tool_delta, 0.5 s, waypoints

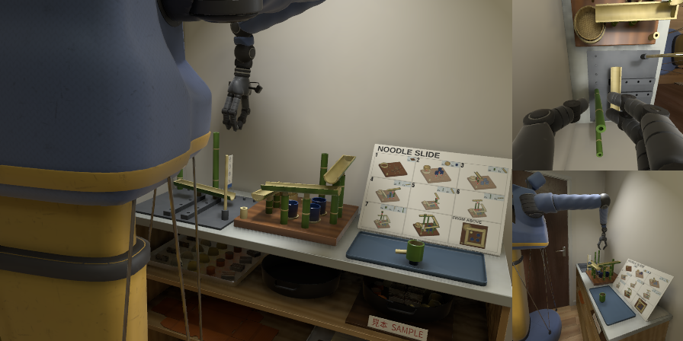R -67 244 1670, -10 100 -1, -49 -6 -87, 29, tips 0 -27 177, 15 25 178, -15 25 178. Base. Camera 1341, 1 24 97, 100 -3 0

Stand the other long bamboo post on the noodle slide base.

R302519515502493500501t500500500i500500500m500500500
